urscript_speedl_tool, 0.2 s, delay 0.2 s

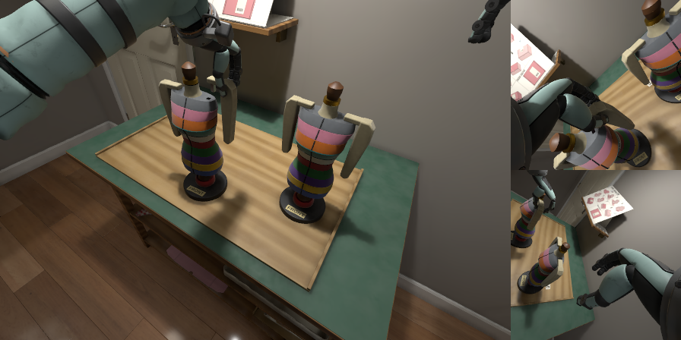R 290 68 293, -6 98 16, -29 -17 94, 52, tips 13 7 105, 18 71 105, 3 71 105. L -46 202 443, 1 100 1, -46 1 -89, 17, tips 13 -26 104, 18 -55 105, 4 -55 105. Base. Head -13 31. Camera 538, 3 69 73, 100 -4 0

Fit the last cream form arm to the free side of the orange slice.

speedl(in_tool([0.000, 0.000, 0.000, 0.00, 0.00, 0.00]), a=5) # right
rq_move(91) # right
set_thumb([0.000, 0.000, 0.000]) # right
set_index([0.000, 0.000, 0.000]) # right
set_middle([0.000, 0.000, 0.000]) # right
speedl(in_tool([-0.011, 0.001, 0.009, -0.01, 0.00, 0.04]), a=5) # left
rq_move(250) # left
set_thumb([0.000, 0.000, 0.000]) # left
set_index([0.000, 0.000, 0.000]) # left
set_middle([0.000, 0.000, 0.000]) # left
set_base([0.000, 0.000, 0.00])
set_head([0.00, 0.00])
